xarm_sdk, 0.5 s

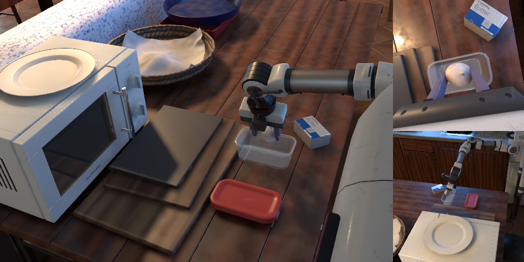R 701 449 866, 34 -1 -94, 1 -100 1, 52. Camera -158 212 1561, 70 37 -61, 42 -91 -6
arm.set_servo_cartesian([700.9, 449.0, 865.9, 179.2, -20.0, 0.6])
arm.set_gripper_position(405)

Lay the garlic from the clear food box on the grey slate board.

arm.set_servo_cartesian([654.0, 537.8, 910.2, 179.2, -19.9, 12.1])
arm.set_gripper_position(359)
